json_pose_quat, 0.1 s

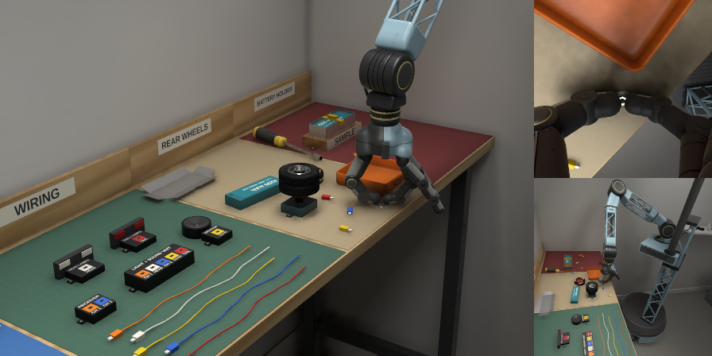R 286 479 6, 0 0 -100, -20 -98 0, 3, tips 0 -14 158, 30 112 168, 0 12 160, -30 114 166. Base. Camera -1209 875 712, 92 -10 -39, -11 -99 -2
{"arm": {"position": [0.286, 0.479, 0.006], "rotation": [0.001, 0.995, -0.100, -0.002], "gripper": 0.003, "thumb": [0.000, -0.014, 0.158], "index": [0.030, 0.112, 0.168], "middle": [0.000, 0.012, 0.160], "ring": [-0.030, 0.114, 0.166]}, "base": [0.000, 0.000, 0.000]}

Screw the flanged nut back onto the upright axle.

{"arm": {"gripper": 0.000, "thumb": [0.000, -0.009, 0.155], "index": [0.030, 0.104, 0.172], "middle": [0.000, 0.005, 0.156], "ring": [-0.030, 0.106, 0.171]}}
